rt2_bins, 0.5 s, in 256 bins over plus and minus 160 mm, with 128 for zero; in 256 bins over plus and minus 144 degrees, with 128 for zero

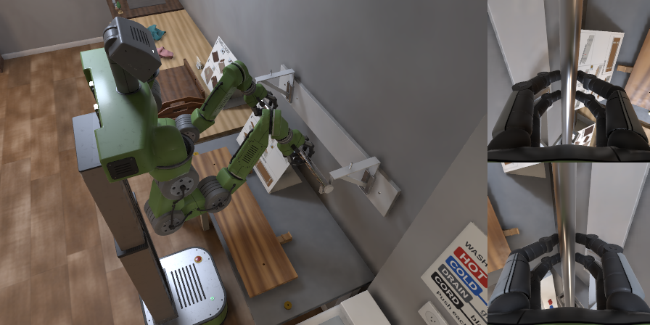R 556 -146 1254, 58 1 -81, 81 0 58, 17, tips 19 -19 145, 18 15 145, -18 14 146, -18 -18 146. L 553 141 1254, 57 0 -82, -82 0 -57, 17, tips 19 16 145, 18 -17 145, -18 -17 146, -18 16 146. Base. Camera 18 -852 2144, 27 62 -74, 92 -39 0

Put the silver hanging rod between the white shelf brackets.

0 128 128 119 128 128 128 251 128 128 128 128 128 128 128 128 128 128 128 128 128 128 119 128 128 128 250 128 128 128 128 128 128 128 128 128 128 128 128 128 128 128
